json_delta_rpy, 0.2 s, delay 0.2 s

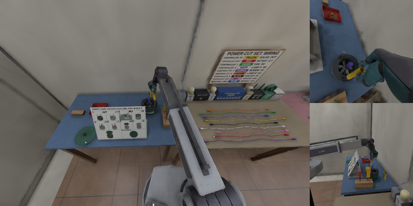R 642 380 276, -13 -18 -98, 52 82 -22, 0, tips 14 36 122, 15 65 122, 7 34 79, -8 30 71, -17 31 63. Base. Camera 29 192 893, 62 17 -77, 27 -96 0

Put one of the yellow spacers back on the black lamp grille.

{"arm": {"position": {"x": -1.6, "y": -3.7, "z": -1.0}, "rotation": {"roll": 0.6, "pitch": -0.4, "yaw": 0.0}}}
